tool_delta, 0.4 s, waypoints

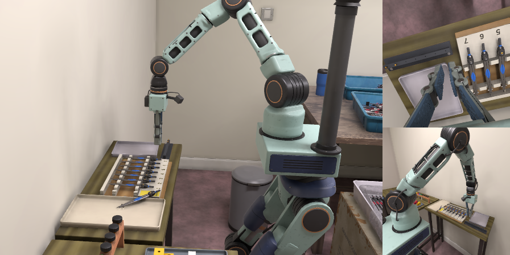R -106 586 1541, 0 100 0, -5 0 -100, 13. Base. Camera 1471, 1 33 94, 100 -4 0

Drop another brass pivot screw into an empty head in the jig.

R517396509501500500500 B500500500
